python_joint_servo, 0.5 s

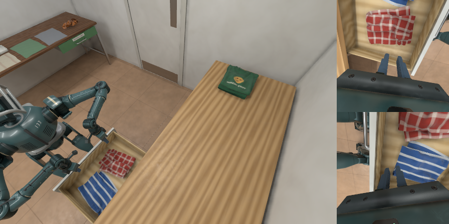R joints 79 20 -87 112 79 -92 -23, 361 -15 824, 3 1 -100, 91 42 3, 17. L joints 102 62 -99 124 88 -84 -28, 407 241 896, 17 -1 -98, -98 0 -17, 22. Torso joints 298. Base. Camera 1070 137 1902, -35 46 -82, 82 56 -4
right.servo_j([1.387, 0.354, -1.523, 1.961, 1.373, -1.608, -0.404])
right.gripper.move(0.017)
left.servo_j([1.788, 1.090, -1.720, 2.161, 1.527, -1.461, -0.496])
left.gripper.move(0.022)
torso.move(0.298)
base.move(0.000, 0.000, 0.000)

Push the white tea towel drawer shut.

right.servo_j([1.351, 0.378, -1.526, 2.173, 1.320, -1.663, 0.077])
right.gripper.move(0.010)
